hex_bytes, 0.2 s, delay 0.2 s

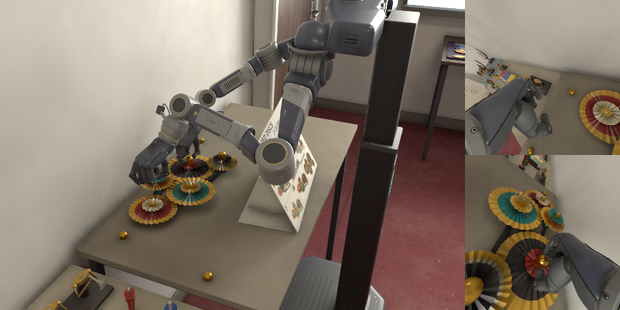R -157 885 1472, 1 100 0, -64 0 -77, 19, tips 16 23 106, 17 71 108, 6 44 71, -10 41 62, -22 41 55. L -228 732 1101, 1 100 0, 83 -1 56, 19, tips 16 -23 107, 17 -71 108, 6 -43 74, -10 -40 66, -21 -39 59. Base. Camera 1735, 0 50 86, 100 0 0

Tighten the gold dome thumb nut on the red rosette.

80480F8007EC80173DCCB8008008007F480C8028008008008017FE8147FF7FF815800800800800800800CCD800800800800800800800800800800800800800800800800800800
